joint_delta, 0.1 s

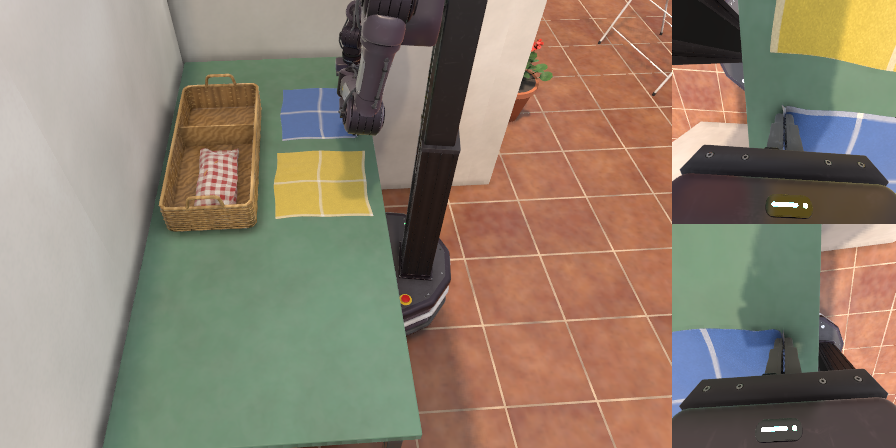R joints -36 53 -19 102 -33 -39 -25, 180 -333 13, 0 0 -100, -99 -15 0, 2. L joints 7 4 -82 77 -26 -72 24, 146 -106 13, 1 0 -100, 99 14 0, 2. Torso joints 939. Base. Camera 78 1256 1149, 6 -64 -76, -100 -10 0

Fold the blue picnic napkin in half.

R504497497493498502498499 L499500501494499505499498
